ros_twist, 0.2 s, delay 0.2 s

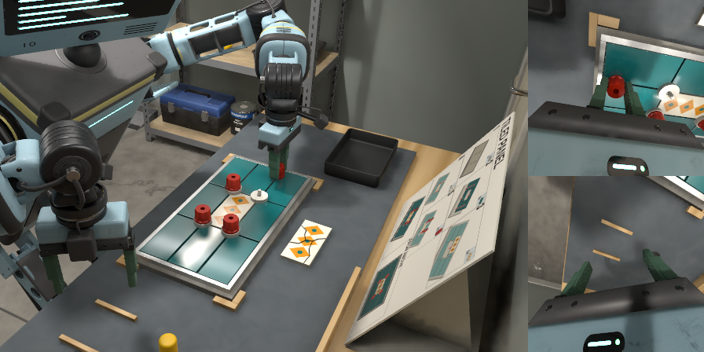R 442 -344 123, 0 0 -100, 82 58 1, 90. L 507 153 52, 1 0 -100, -4 -100 0, 29. Base. Camera 874 -727 666, -34 76 -55, 90 44 4

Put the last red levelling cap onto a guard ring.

right_twist: {linear: {x: 0.000, y: 0.000, z: 0.000}, angular: {x: 0.00, y: 0.00, z: 0.00}}
right_gripper: {position: 0.090}
left_twist: {linear: {x: 0.001, y: -0.005, z: 0.105}, angular: {x: 0.00, y: 0.01, z: 0.09}}
left_gripper: {position: 0.000}
cmd_vel: {linear: {x: 0.000, y: 0.000}, angular: {z: 0.00}}
